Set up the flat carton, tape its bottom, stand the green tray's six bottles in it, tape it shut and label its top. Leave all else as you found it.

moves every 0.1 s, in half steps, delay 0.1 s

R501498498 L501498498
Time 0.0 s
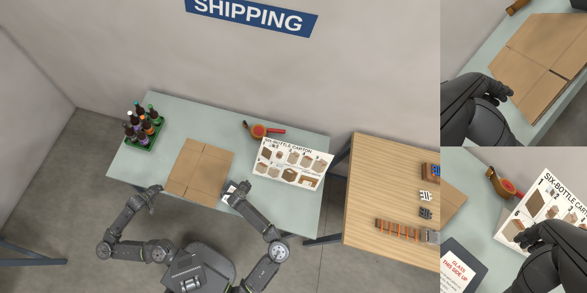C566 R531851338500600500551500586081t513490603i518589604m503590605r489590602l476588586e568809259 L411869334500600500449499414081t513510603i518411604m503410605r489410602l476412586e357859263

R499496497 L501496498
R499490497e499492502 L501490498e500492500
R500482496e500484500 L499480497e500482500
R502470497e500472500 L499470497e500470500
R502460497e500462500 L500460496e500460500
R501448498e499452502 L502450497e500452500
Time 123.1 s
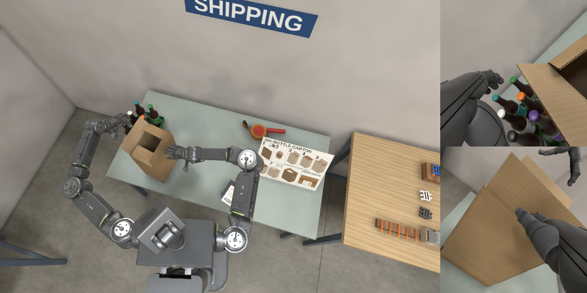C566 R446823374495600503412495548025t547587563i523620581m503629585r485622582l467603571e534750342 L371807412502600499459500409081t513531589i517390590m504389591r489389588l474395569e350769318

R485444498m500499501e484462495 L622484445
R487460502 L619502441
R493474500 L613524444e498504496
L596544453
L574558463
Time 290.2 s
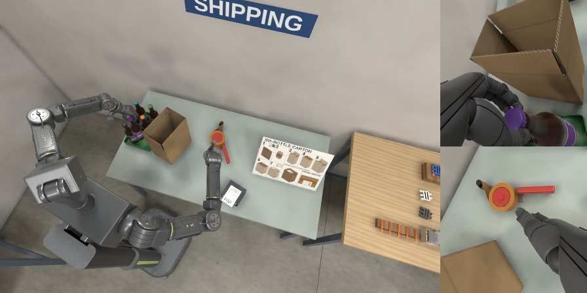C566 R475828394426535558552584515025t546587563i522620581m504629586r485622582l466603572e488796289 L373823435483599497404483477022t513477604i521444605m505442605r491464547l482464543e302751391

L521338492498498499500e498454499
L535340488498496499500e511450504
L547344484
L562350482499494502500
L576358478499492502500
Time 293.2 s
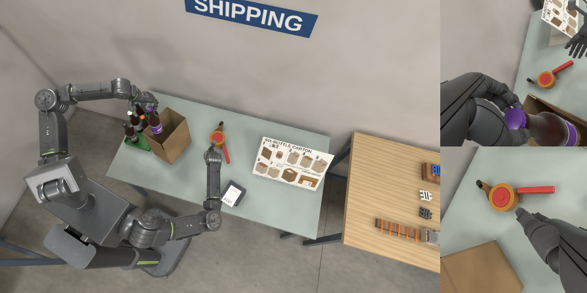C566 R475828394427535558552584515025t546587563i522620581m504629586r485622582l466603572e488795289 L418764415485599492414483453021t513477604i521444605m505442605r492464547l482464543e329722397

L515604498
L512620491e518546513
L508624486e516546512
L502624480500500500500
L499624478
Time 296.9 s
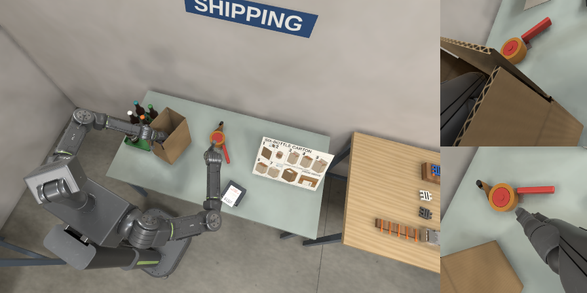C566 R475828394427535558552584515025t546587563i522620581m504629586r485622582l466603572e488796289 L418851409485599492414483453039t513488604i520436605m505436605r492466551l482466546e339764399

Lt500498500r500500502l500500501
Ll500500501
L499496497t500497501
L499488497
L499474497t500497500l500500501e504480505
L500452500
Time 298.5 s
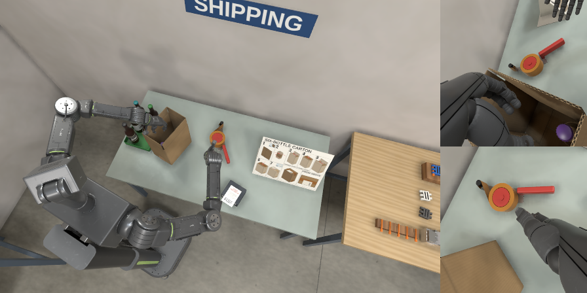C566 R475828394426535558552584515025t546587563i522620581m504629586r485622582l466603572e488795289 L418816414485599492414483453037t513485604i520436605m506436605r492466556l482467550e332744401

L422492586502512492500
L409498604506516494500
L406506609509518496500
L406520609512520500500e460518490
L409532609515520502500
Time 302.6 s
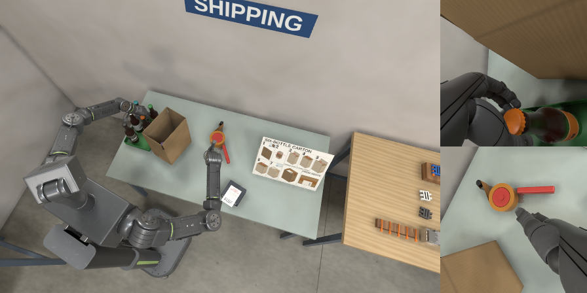C566 R475828394427535558552584515025t546587563i522620581m504629586r485622582l466603572e488796289 L380852455480598508404483477031t513482604i520439605m506439606r492466556l482467550e326768396

Lt501487496i499504498m499506497r500500498l501500498
Lt502477492i498508497m499510495
Lt503476491i499511497m499512495r500500497l500500498
Lt502476492i499512497m500513495l500500498
Li499513497r500500498
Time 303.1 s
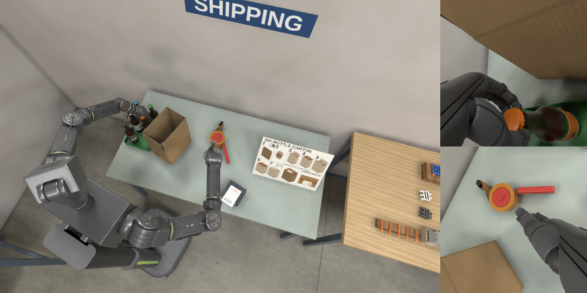C566 R475828394427535558552584515025t546587563i522620581m504629586r485622582l466603572e488796289 L380852455481598508404483477023t513477604i520442605m505442605r492466554l482467548e326768396

Lm500514495r500500498l500500498
Lt502477491r500500498
hold
Lt502476491m500513495r500500498l500499498
hold
L499496497
L499486497r500499498l500499499
L499474497
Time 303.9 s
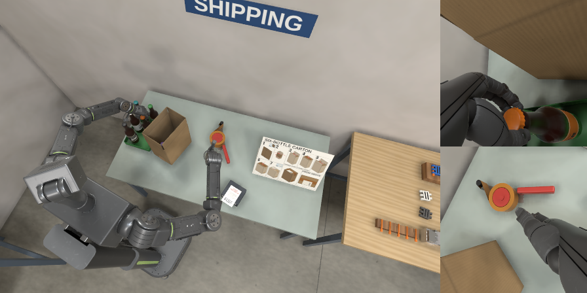C566 R475828394427535558552584515025t546587563i522620581m504629586r485622582l466603572e488796289 L380852455481598508404483477022t513477604i521443605m506442605r492466549l482466544e326768396

L499448497
L499422497
L500386496e467436508
L501364494r500499499l500500499e464426506
L500348496e465420504
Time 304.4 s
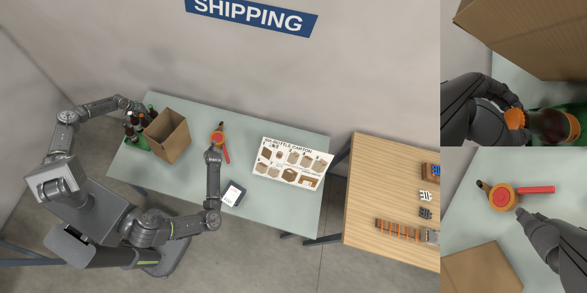C566 R475828394426535558552584515025t546587563i522620581m504629586r485622582l466603572e488796289 L380845455481598508404483477022t513477604i521443605m506442605r492466548l482465543e322763397

L500344496e468422499
L503340495
L507340492
L512340488500498500500
L518340485500496500500
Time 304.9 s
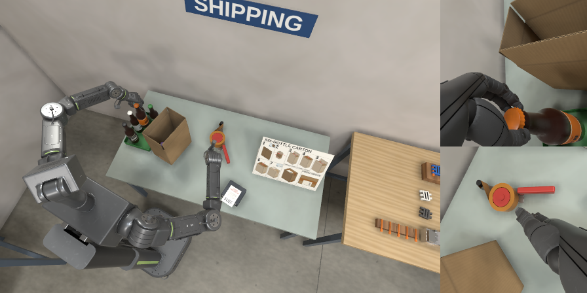C566 R475828394426535558552584515025t546587563i522620581m504629586r485622582l466603572e488795289 L380815455481598508404483477022t513477604i521443605m506442605r492465547l482465542e315748397

L528342480500494500500e504436498
L539346474500490500500
L549350469499486502500
L560356462497482501500
L572364454498478499500
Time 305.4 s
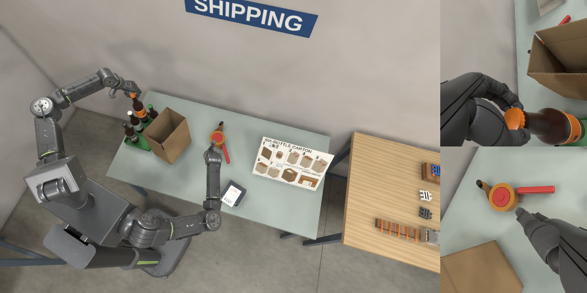C566 R475828394427535558552584515025t546587563i522620581m504629586r485622582l466603572e488796289 L384790452481598508405483474022t513477604i521443605m506442605r492465547l482465542e314737396

L581376446500472500500e553432501
L591396434500466500500
L598418419500462500500
L591448399500460500500
L575470384500462500500
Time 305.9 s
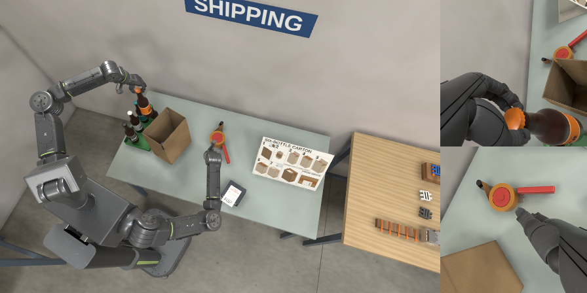C566 R475828394427535558552584515025t546587563i522620581m504629586r485622582l466603572e488796289 L400765442479598503412483456022t513477604i521443605m506442605r492465547l482465542e323725396

L545486387500472500500e519466492
L518494401e501474491
L499498432
hold
hold
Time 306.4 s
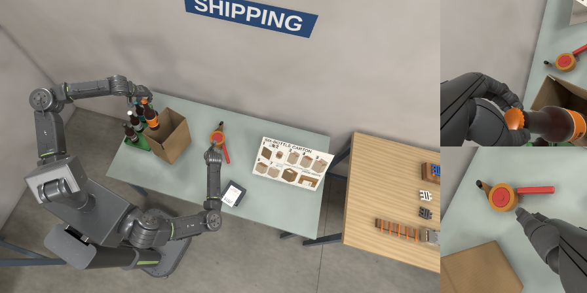C566 R476828394426535558552584515025t546587563i522620581m504629586r485622582l466603572e488796289 L410762423479598500421483441022t513477604i521443605m506442605r492465547l482465542e326718395

hold
hold
hold
hold
hold
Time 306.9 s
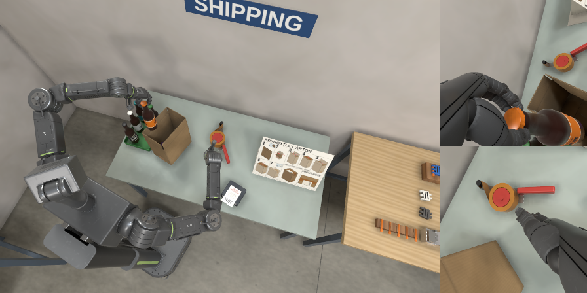C566 R475828394426535558552584515025t546587563i522620581m504629586r485622582l466603572e488796289 L409763422479598499421483441022t513477604i521443605m506442605r492465547l482465542e326718395

L499494495
L498494496
hold
hold
L499494495i497512496r499499500
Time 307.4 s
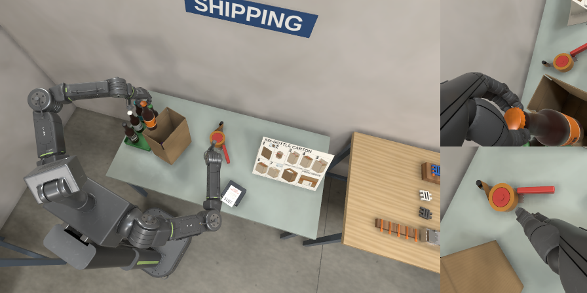C566 R475828394427535558552584515025t546587563i522620581m504629586r485622582l466603572e488796289 L409762421479598499421483441022t513477604i521443605m506442605r492465547l482465542e325718395

hold
hold
hold
L499516497
L500540496
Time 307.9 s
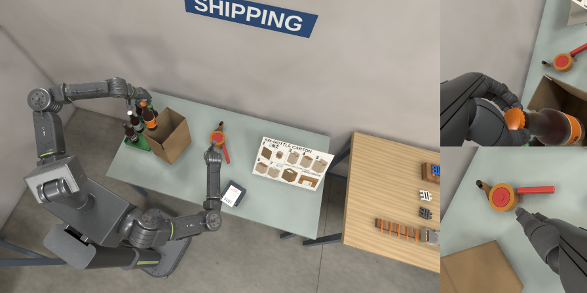C566 R475828394427535558552584515025t546587563i522620581m504629586r485622582l466603572e488796289 L409762421479598500421483441022t513477604i520443605m506442605r491464547l481465542e325718395

L499576495
L498602492
L492618490e496546514
L485622486e493546512
L479622485e494546510
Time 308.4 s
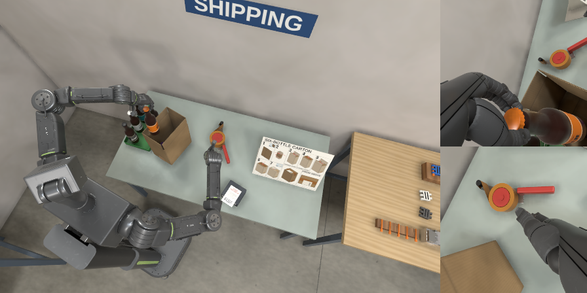C566 R475828394427535558552584515025t546587563i522620581m504629586r485622582l466603572e488796289 L409776421479598500421482441022t513477604i520443605m506442605r491464547l481465542e325724397

L477620484e492550509
L480620486e497552510
L487620490e505552510
L492622493e514556511
L496622495e522558511
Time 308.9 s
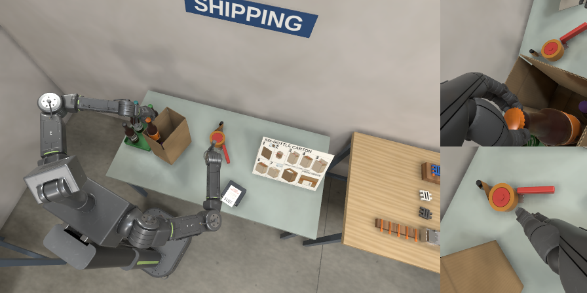C566 R475828394427535558552584515025t546587563i522620581m504629586r485622582l466603572e488796289 L406800419479598499421482441022t513477604i520443605m506442605r491464547l481465542e324733398

L499622495e524564510
L499622495e527562509
L500622496e534566506
L498622496e533568503
L499618497e532570501
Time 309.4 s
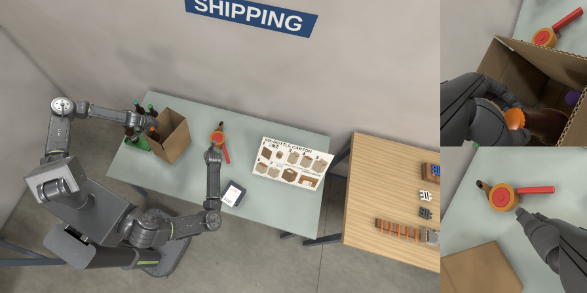C566 R475828394427535558552584515025t546587563i522620581m504629586r485622582l466603572e488796289 L406822419479598499421482441022t513477604i520443605m506442605r491464547l481465542e328745400

L498612496e532566498
L500594496e530556497
L498572496
L497548498
L490532501
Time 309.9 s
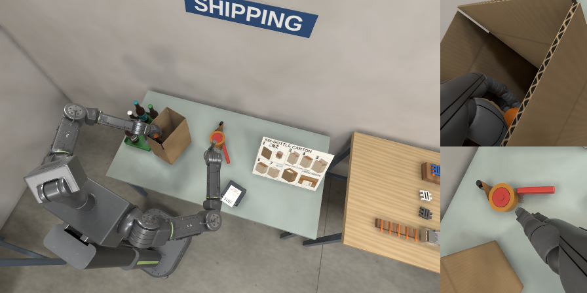C566 R475828394427535558552584515025t546587563i522620581m504629586r485622582l466603572e488796289 L406844419478598499421482441022t513477604i520443605m506442605r491464547l481465542e333756400

L487518502
L486510501
L489502503
L493498500
hold
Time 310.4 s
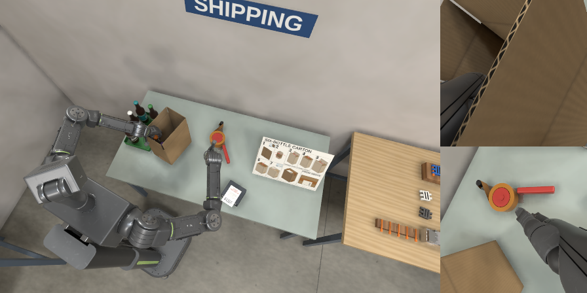C566 R475828394427535558552584515025t546587563i522620581m504629586r485622582l466603572e488796289 L404851419479598500421483441022t513477604i520443605m506442605r491464547l481465542e333760400

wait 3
L498500499t501482494i498509497m500510496
Lt500494499i499503499m500504499
Lt500501500i500499500m500499500
Lt500501500i500499500
Lt500501500i500498500m500498500
Lt500501500i500497500m500497500
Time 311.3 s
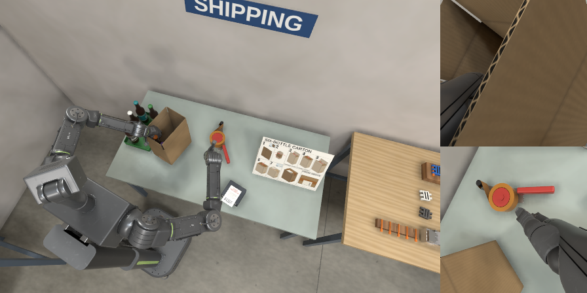C566 R475828394427535558552584515025t546587563i522620581m504629586r485622582l466603572e488796289 L403851420479598500421483441025t513479604i520442605m505441605r491464547l481465542e333760399

Lt500506500i500494500m500494500r500501501l500500501
Lt500506500m500496500l501502502
Lt500506500r500502505l500501503
Lr500501504l501501505
Ll501501504
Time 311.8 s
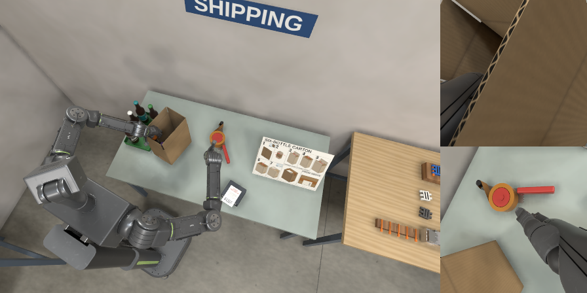C566 R475828394426535558552584515025t546587563i522620581m504629586r485622582l466603572e488796289 L403851420479598500421483441039t513487605i520436605m506436606r491465549l482466544e333760399

Lr500500502l500500503
Lt500498500
Lr500500502l500500501
L499496497t500497500
L499488497t500497499r500500502l501500501
L499474497
L501452498t500497499
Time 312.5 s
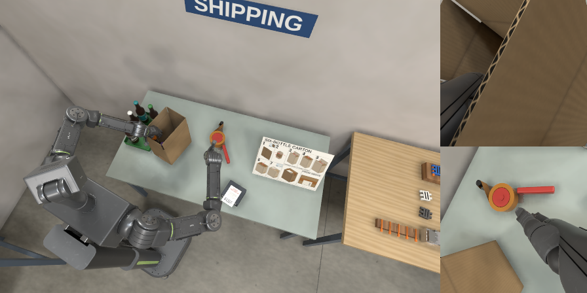C566 R475828394427535558552584515025t546587563i522620581m504629586r485622582l466603572e488796289 L403850420479598500421482441039t513487605i520436605m506436606r491466554l482467549e333760399

L503430499r500500501
L507402500t500498500e485444505
L512382500t500500501l500501500e490428505
L516368500t500501501
L516364500
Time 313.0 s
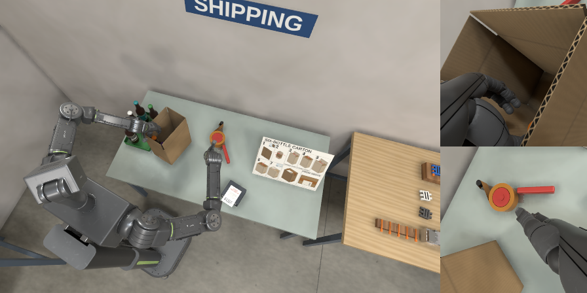C566 R475828394426535558552584515025t546587563i522620581m504629586r485622582l466603572e488796289 L404837420479598500421483441036t513484604i520436605m506436606r491466555l482467550e330752400

L514378499
L510400503
L497432521500496500500
L480460549502490501500
L462486587504478498500e489496498
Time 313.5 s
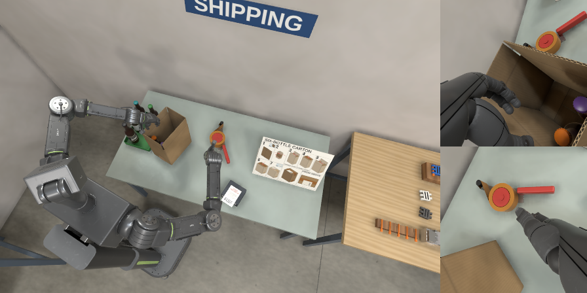C566 R475828394426535558552584515025t546587563i522620581m504629586r485622582l466603572e488796289 L407816421479598500421483441037t513485605i520436605m506436606r491466555l482468550e327741400

L448506621505468496500e491510499
L442528643505460491500e497522501
L443546650506454487500e511538504
L447566650505450484500
L452580646506446483500
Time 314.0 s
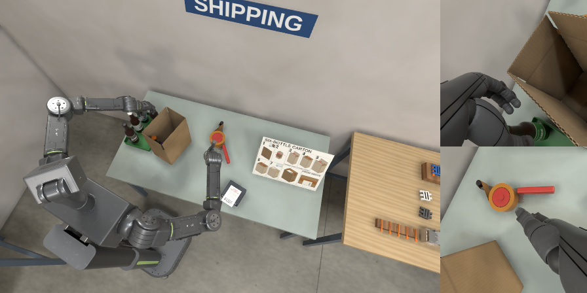C566 R475828394427535558552584515025t546587563i522620581m504629586r485622582l466603572e488795289 L399817442482598497434486426037t513485605i520436605m506436606r491466555l482468550e326742400

L456594639508444479500
L458600629511446478500
L462594606511454481500
L467578578511464486500
L478550548510476492500
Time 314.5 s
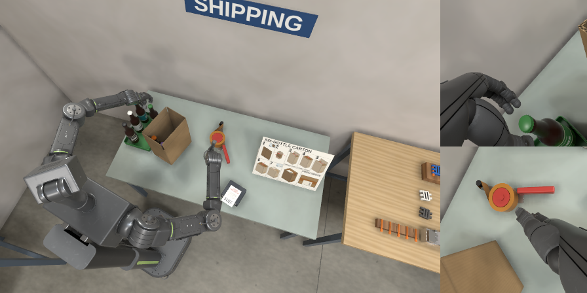C566 R475828394427535558552584515025t546587563i522620581m504629586r485622582l466603572e488796289 L392832467495600496459494409037t513485605i520436605m506435606r491466555l482468550e335756400

L487528522
hold
L498504499
hold
hold
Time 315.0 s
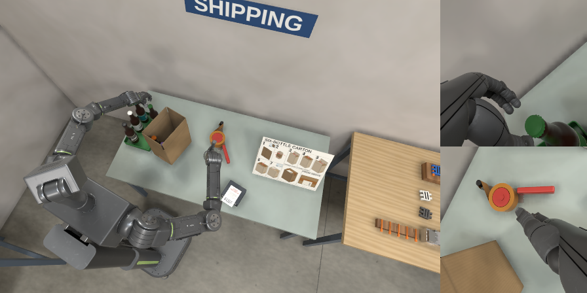C566 R475828394427535558552584515025t546587563i522620581m504629586r485622582l466603572e488796289 L388840475500600500471500404037t513485605i520436605m506435606r491466555l482468550e340763399

L500506496t500503500i500497500m500498500
L500516496t500505500i500496500m500496500
L500528496t500504500
L500538496
L500544496
